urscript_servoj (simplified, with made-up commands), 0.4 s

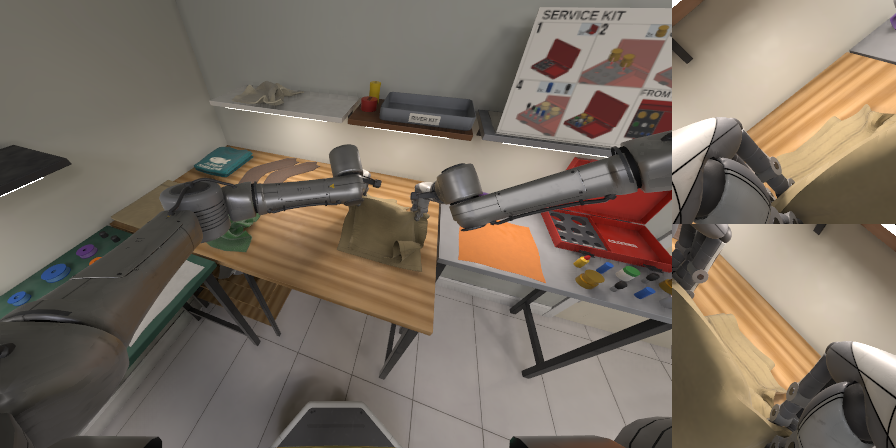R joints 95 66 -123 116 31 -44 107, 671 -262 122, 5 0 -100, 100 -3 5, 3, tips 16 36 135, 26 55 136, 6 56 137, -11 54 132. L joints 73 23 -73 84 42 -63 61, 742 -85 123, 4 -1 -100, -93 38 -5, 4, tips 16 -36 135, 26 -56 136, 2 -56 136, -11 -52 132. Torso joints 692. Base. Head 0 45. Camera 138 -2 613, 70 0 -71, 0 -100 0
right: servoj([1.6637, 1.1575, -2.1491, 2.0213, 0.5403, -0.7631, 1.8741])
right: rq_move(247)
right: set_thumb([0.016, 0.036, 0.135])
right: set_index([0.026, 0.055, 0.136])
right: set_middle([0.006, 0.056, 0.137])
right: set_ring([-0.011, 0.054, 0.132])
left: servoj([1.2791, 0.3948, -1.2813, 1.4583, 0.7266, -1.1052, 1.0717])
left: rq_move(246)
left: set_thumb([0.016, -0.036, 0.135])
left: set_index([0.026, -0.056, 0.136])
left: set_middle([0.002, -0.056, 0.136])
left: set_ring([-0.011, -0.052, 0.132])
set_torso([0.692])
set_base([0.000, 0.000, 0.0000])
set_head([-0.0007, 0.7855])

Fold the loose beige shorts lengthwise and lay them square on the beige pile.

right: servoj([1.7381, 1.2210, -2.1414, 2.0945, 0.5452, -0.7994, 1.8638])
right: rq_move(255)
right: set_thumb([0.023, 0.084, 0.110])
right: set_index([0.017, 0.027, 0.121])
right: set_middle([0.005, 0.038, 0.127])
right: set_ring([-0.011, 0.052, 0.131])
left: servoj([1.3108, 0.4390, -1.2394, 1.5455, 0.7147, -1.1503, 1.0957])
left: rq_move(255)
left: set_thumb([0.023, -0.083, 0.110])
left: set_index([0.018, -0.029, 0.122])
left: set_middle([0.006, -0.041, 0.127])
set_base([0.000, 0.000, -0.0001])
set_head([-0.0002, 0.7873])
